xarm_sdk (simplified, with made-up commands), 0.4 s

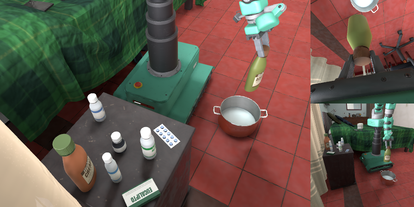R 119 487 563, 9 43 -90, -98 21 0, 38. Camera 931 497 1140, -55 -35 -76, -45 89 -8
arm.set_servo_cartesian([119.3, 486.5, 563.1, -179.9, 26.1, -102.2])
arm.set_gripper_position(296)

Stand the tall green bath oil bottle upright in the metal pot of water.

arm.set_servo_cartesian([61.5, 510.0, 512.6, -180.0, 26.3, -94.9])
arm.set_gripper_position(270)
